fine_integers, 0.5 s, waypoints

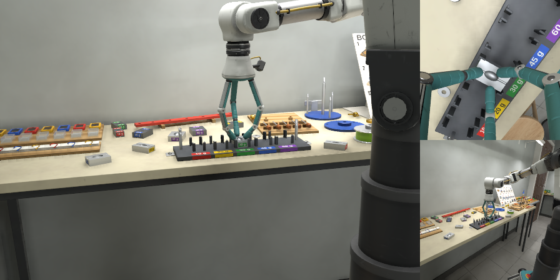R 470 -224 40, 1 0 -100, -76 65 0, 24, tips 0 -19 200, 15 9 199, -17 10 200. Base. Camera -183 697 342, 61 -75 -27, -78 -63 -3
46989,-22392,3977,-13098,28496,-13,2426,0,-1877,19970,1520,897,19946,-1651,973,19957,0,0,0

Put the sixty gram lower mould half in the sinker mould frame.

55451,-21775,7600,-11612,29146,45,5845,0,-3521,19974,3111,1779,19960,-3004,1780,19951,0,-9,1
